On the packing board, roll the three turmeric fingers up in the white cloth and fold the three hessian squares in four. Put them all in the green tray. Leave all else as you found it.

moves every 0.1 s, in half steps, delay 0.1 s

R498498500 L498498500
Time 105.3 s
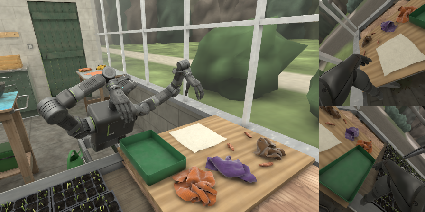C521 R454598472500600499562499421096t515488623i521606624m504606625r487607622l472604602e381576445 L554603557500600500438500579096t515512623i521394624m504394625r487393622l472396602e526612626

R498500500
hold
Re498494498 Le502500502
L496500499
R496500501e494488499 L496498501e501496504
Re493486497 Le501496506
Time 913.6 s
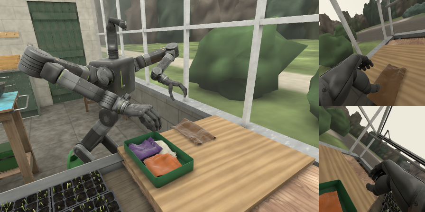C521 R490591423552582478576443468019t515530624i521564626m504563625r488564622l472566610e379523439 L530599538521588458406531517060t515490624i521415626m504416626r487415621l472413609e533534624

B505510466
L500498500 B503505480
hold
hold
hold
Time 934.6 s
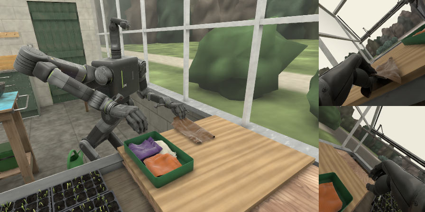C521 R481591421550582473573443462019t515530624i521564626m504563625r488564622l472566610e374523445 L535637549539571442461570559000t516466625i522452625m504453625r488453622l472409609e463624655

L506456497519500513500e500526459
L504456497519500513500
L504456499519500513500
L504454499519500513500
L504454499519500513500
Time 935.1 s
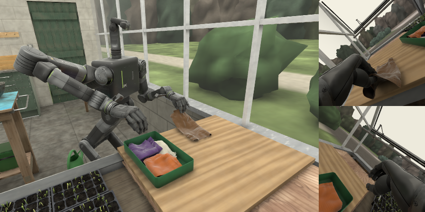C521 R481591421550582473573443462019t515530624i521564626m504563625r488564622l472566610e374523445 L535625548530584455454554570000t516466625i522453625m504454625r488453622l472409609e469629645

L502454500519500513500
L500456502519500513500
L500454502519500513500
L502454502519500513500
L503454504519500513500
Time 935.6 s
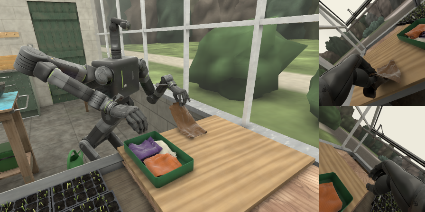C521 R481591421550582473573443462019t515530624i521564626m504563625r488564622l472566610e373523445 L534613549520593471448536578000t516466625i522453625m504454625r488453622l472409609e490628636

L503454504519500515500
L502456502519500515500
L500456502519502513500e584456459
L499456506518502511500e581444476
L498454511516500509500e575436487
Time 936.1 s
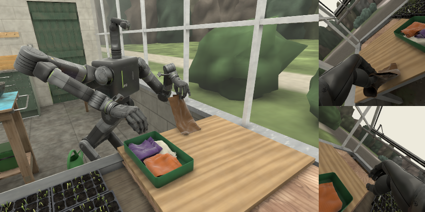C521 R481591421550582473573443462019t515530624i521564626m504563625r488564622l472566610e374522445 L534601550509599487446515583000t516466625i522453625m504454625r488453622l472409609e513617625

L496452511514498509500e568436493
L494454511512500510500e560436494
L494456513512500508500e555436498
L494456513512500508500e546436497
L494456513510500508500e540440494
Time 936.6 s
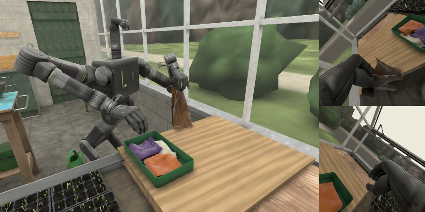C521 R481591421550582473573443462019t515530624i521564626m504563625r488564622l472566610e374522445 L532588554501600500444501583000t516466625i522453625m504454625r488453622l472409609e529600624

L496466511507500507500e528452499
L500480508505500505500e517466503
L501488504e509480504
L500496502500500502500
hold
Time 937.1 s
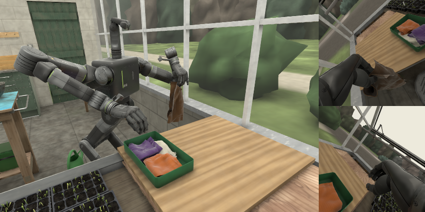C521 R481591421550582473573443462019t515530624i521564626m504563625r488564622l472566610e374523445 L531583555497600504444495583000t516466625i522453625m504454625r488453622l472409609e534592624

hold
hold
hold
hold
hold
